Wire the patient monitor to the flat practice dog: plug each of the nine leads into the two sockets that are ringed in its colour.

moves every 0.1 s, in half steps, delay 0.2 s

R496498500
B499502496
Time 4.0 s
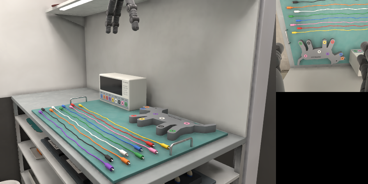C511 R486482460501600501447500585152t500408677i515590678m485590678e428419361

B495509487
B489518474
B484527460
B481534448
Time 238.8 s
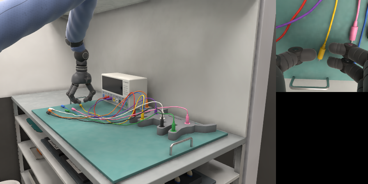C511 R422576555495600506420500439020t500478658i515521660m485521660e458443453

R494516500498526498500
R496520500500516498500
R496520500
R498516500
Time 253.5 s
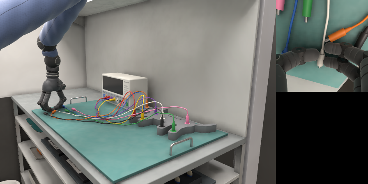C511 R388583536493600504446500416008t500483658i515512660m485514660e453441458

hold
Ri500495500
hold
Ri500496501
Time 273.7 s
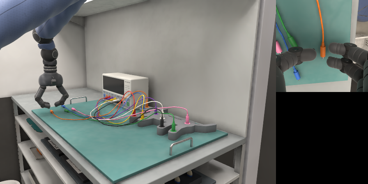C511 R392575523496600508413500451020t500478659i515521660m485520660e461440445

R498500500
hold
hold
R496510500
R496522502498500500500
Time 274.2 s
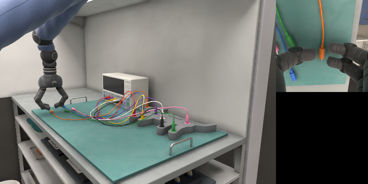C511 R392576523496600508414500449020t500478659i515521660m485520660e461440445

R496528502
R496524500e502514514
R496516498
R496510498
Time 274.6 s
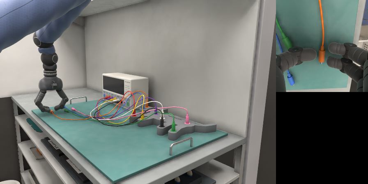C511 R392581524496600506414500449020t500478659i515521660m485520660e462443449

hold
R498502500
hold
hold
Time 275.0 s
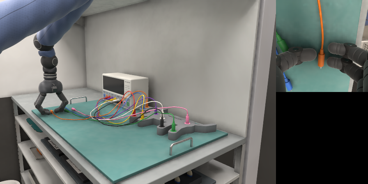C511 R391583523496600506414500449019t500478659i515520659m485520660e462444449

Rt500504500i500497501m500496500
Ri500496501m500495500
Rt500504500m500495500
Rt500504500i500496501m500495500
Ri500495501m500495500
Rt500503500m500495500
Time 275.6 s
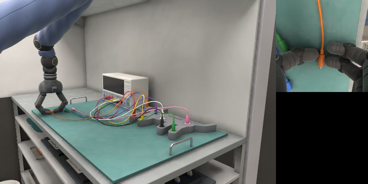C511 R391583523496600506414500449012t500482659i515518660m485516660e462444450

Rt500498500i500495501m500500499
Ri500495500m500501499
Ri500495500
Ri500495500
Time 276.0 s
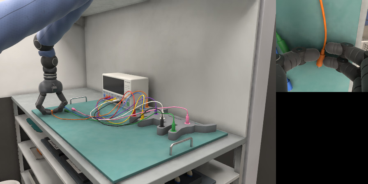C511 R391583523496600506414500449008t500483659i515514660m485513660e462444450

hold
Ri500496500
Ri500496500
Ri500496500
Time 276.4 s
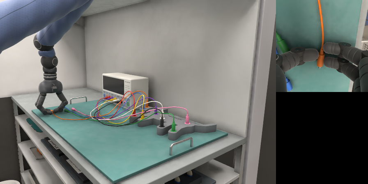C511 R391583523496600506414500449007t500482659i515511660m485514660e462444450

Ri500496500
Ri500496500
Ri500495500
hold
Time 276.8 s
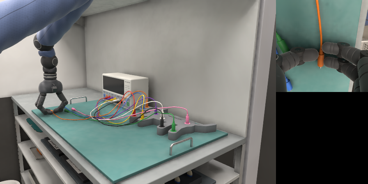C511 R391583523496600506414500449007t500482659i515508660m485514660e462444450

Rt500508497i500495498m500495498
Rt500515492i500490494m500489495
Rt500520487i500486490m500484491
Rt500519488
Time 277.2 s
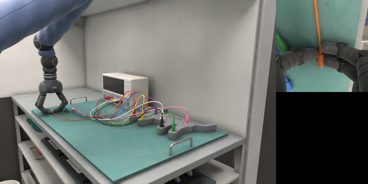C511 R391583523496600506414500449004t500483658i515507660m485513660e462444450

Rt500517490i500486492m500485492
Rt500517490i500486492
Rt500517489m500484491
R498498500i500485491
R498494500
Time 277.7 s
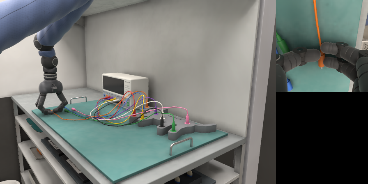C511 R392583524496600507414500449001t500486657i515507659m485513660e462444449

R498486502500502500500t500516490i500486492m500485492
R504470510500508498500t500513492i500489494m500487494
R516456522500518496500t500513493m500488494
R533450543498532494500e480476500
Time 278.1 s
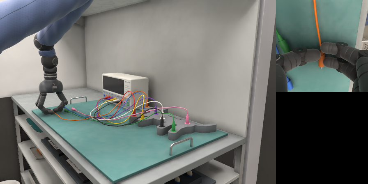C511 R392582524496600507413500450001t500486658i515506659m485513660e461443448

R549452563496544492500e472478514
R563464583496556488500e467490537
R574478595496564486500t500514491i500488493m500487493e465504555
R578492601496566486500t500516490i500486492m500486492e463516567
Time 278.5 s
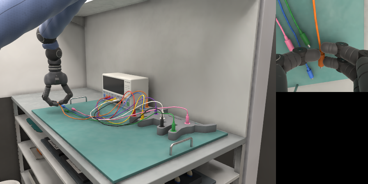C511 R401572534502600505404503474001t500486658i515507660m485513660e456438451

R582500603496568486500t500518489i500485491m500484491e459526577
R580502601496568486500t500519488i500484490m500483491e455534583
R580502599496568484500e451540587
R575508591498566484500e449546589
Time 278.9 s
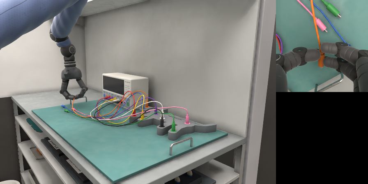C511 R418570555511599498403511522001t500486658i515506660m485513660e448443466

R571512581498564484500
R559514561498558486500e449546577
R545516543498548488500e445530565
R528510526498534490500e457520545
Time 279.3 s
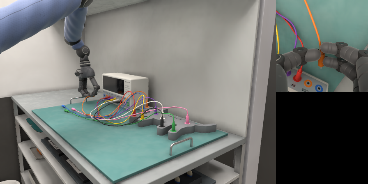C511 R434572573516598488425520564001t500486658i515506660m485513661e437452482

R516506514500522492500e474520530
R506504506t500518489i500485491m500484491
Rt500515491i500487493m500487493
Rt500514491i500488493
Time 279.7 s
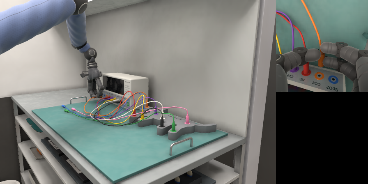C511 R440575578517597482443524578001t500486658i515506660m485513661e432454488

hold
R498498500t500514491
R504498504500502498500
R510498508502504498500
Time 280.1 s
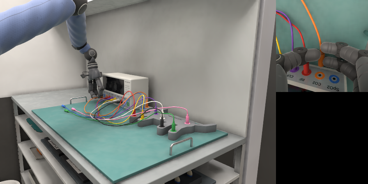C511 R440575578518597483443524578001t500486659i515506660m485513661e432454488

R512498510
R514498510502502498500
R512496510
R510496510
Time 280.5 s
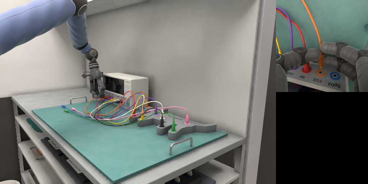C511 R443575580518597483444524580001t500486659i515506660m485513661e431456489

R510496508
R510498508t500515490i500487492m500486492
R510496508t500517489i500485491m500485491
R508496508t500519487i500484490m500483490
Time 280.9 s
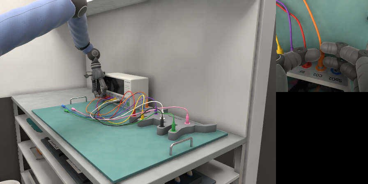C511 R446575582519597483445524580001t500486659i515506660m485513661e431457490

Rt500520487i500483490
R504496504
R502496502i500483489
R500496500
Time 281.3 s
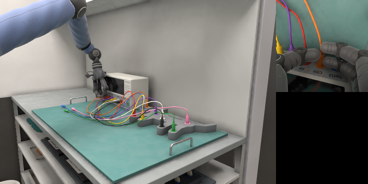C511 R447575583519597483445524580001t500486659i515506661m485512661e430458491

hold
hold
R498498500
hold
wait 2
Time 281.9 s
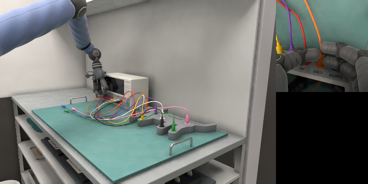C511 R447575583519597484445524580001t500486659i515506661m485512661e431457491

Rt500519487i500484490
R500498500t500510493i500494494m500491494
R502498500t500498498i500507498m500502498
Rt500492499i500514499m500508499
Rt500491500i500514500m500509500
R498498500m500508500
Rt500498500i500504500
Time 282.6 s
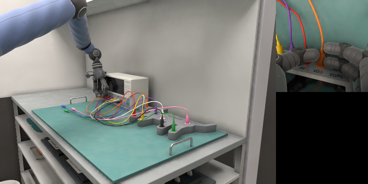C511 R447575583519597484445524580015t500480658i515517660m485518660e431457491

Rm500503500
Rt500501500i500499500m500501500
R496500498m500499500
R496498498
R494492500m500498500
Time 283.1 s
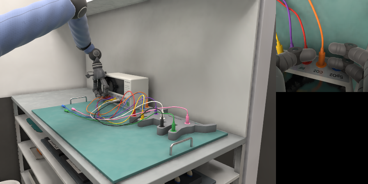C511 R447575583519597484445524580021t500478658i515521660m485522660e431457491

R490484498500498500500
R484474494500492502500
R474468484500482504500
R460464473500468504500
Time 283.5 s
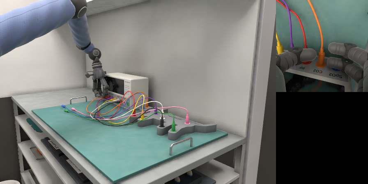C511 R446574583519597484444524579020t500478658i515521660m485521660e430456490

R447468461502456506500
R435476453502446510500e525450444
R427488447502440512500e527456444
R421496447502436512500e527464448
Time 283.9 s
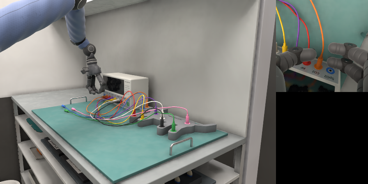C511 R437567577519598490425521562020t500478658i515521660m485520660e434445479

R419502449502436512500e529472452
R417504449500436514500e527480458
R419506449500436514500e525484460
R419506447502434512500
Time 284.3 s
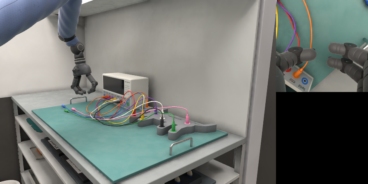C511 R421567566514599499403514521020t500478658i515520660m485520660e439437468

R423508451502434512500
R433514459502436514500
R447522469500438514500e524508484
R464528479500444512500e520512492
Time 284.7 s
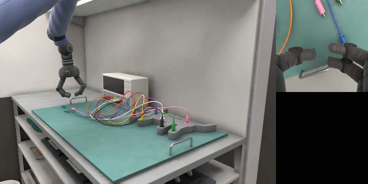C511 R405569556506600505404507474020t500478658i515520660m485520660e444434461

R480526488500456508500e518516498
R490522494500472506500e518516500
R496512498502484504500
R498504500
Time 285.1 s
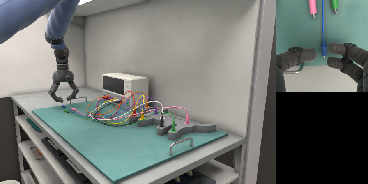C511 R398575552497600506420501441020t500478658i515520660m485520660e446436460

R498500500500498500500
R498498500
hold
R498502500
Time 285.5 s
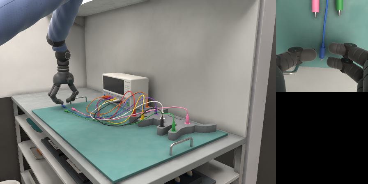C511 R398576552495600506423500437020t500478658i515520660m485520660e447436460

R498512498500502500500
R498520496
R498524498
R496522500
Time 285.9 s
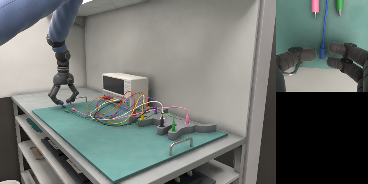C511 R398578552495600506422500437020t500478658i515520660m485520660e448438461

R496516500
R496508500
hold
R498500500
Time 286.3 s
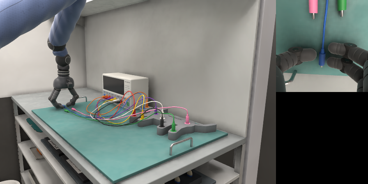C511 R398583552495600506422500437020t500478658i515520660m485520660e449440463

R498500500
Ri500501501
Rt500504500i500496501m500496500
hold
Rt500504500m500496500
Rt500503500i500496500m500496500
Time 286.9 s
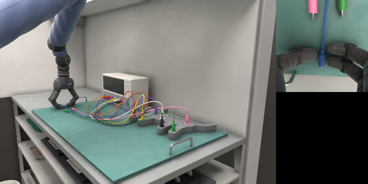C511 R398583551495600506422500437017t500480658i515519659m485519660e449441463

Rt500503500i500495500m500496500
Rt500503500m500496500
Rt500499500i500496501m500501500
Rt500498500i500496501
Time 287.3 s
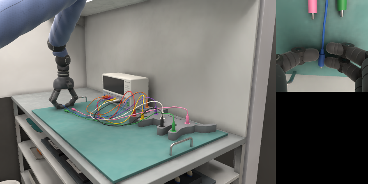C511 R398583552495600506422500437008t500484658i515515659m485515660e449441463

Ri500496501
Ri500495500
Ri500495500
Ri500495500
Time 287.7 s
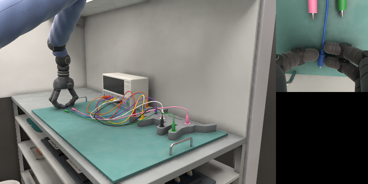C511 R398583551495600506422500437009t500482659i515511660m485516660e449441463

hold
Ri500496500
Rt500506497i500497498m500496498
Rt500513493i500491495m500490495
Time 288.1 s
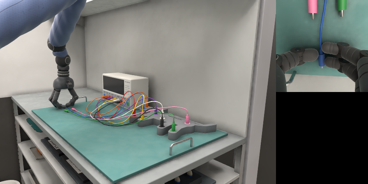C511 R398583551495600506422500437007t500482659i515508660m485516660e449441463

Rt500519488i500487491m500485492
Rt500518489i500486492m500485492
Rt500516491i500487492m500487493
hold
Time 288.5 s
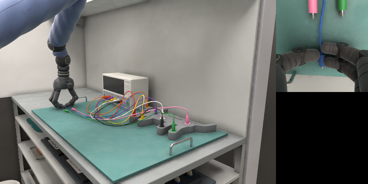C511 R398583552495600506422500437002t500485657i515507659m485514659e449441463

Ri500486492m500486493
Rt500517490i500485492
hold
R498498500i500484491m500485492
R498492500
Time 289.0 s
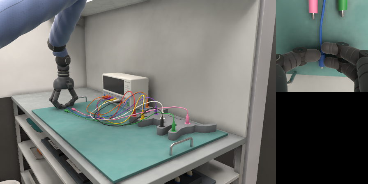C511 R398583552495600506422500437002t500486657i515507659m485514660e449441463

R500480502500504500500
R506462508500512498500t500516491i500485492m500486493e492484490
R516450518498526496500t500513492i500488493m500488494e484478494
R528448530498542492500
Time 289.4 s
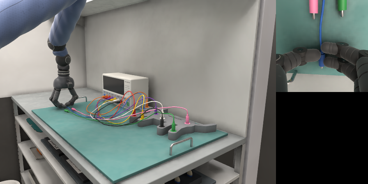C511 R399581552495600506421500439002t500486658i515507660m485514660e448439461

R541458543496554490500t500515491i500486492m500487493
R551472553496564488500t500517490i500485491m500485492
R559486559496570488500t500519488i500483490m500484491e471516546
R563496563498570486500
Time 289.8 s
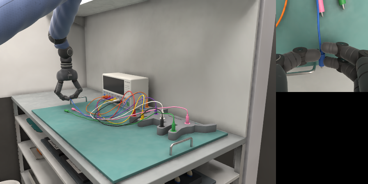C511 R406571559502600505405503468002t500486658i515507660m485514660e444437464

R565500563498570484500m500483490
R561504561496570486500i500483489
R559506559496570486500e459548573
R555510553496570484500e455550573
